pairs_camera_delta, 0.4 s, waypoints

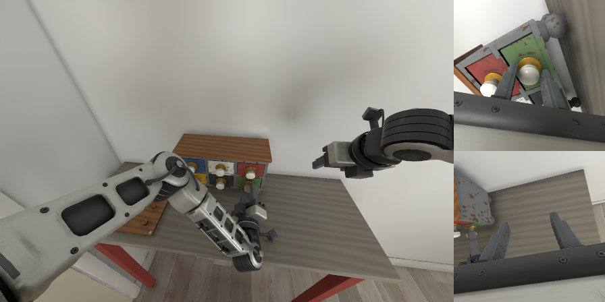R 282 41 421, 7 30 95, 99 7 -9, 62. L 77 138 552, 12 -62 78, -63 56 54, 36. Base. Camera 528, 0 -79 -62

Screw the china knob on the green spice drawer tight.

R: position x=+0 y=+0 z=+0 | L: position x=+0 y=+1 z=-1 rotation rx=-2.4 ry=+11.3 rz=-14.4 | base forward=+0 left=+0 turn_left=+0.0
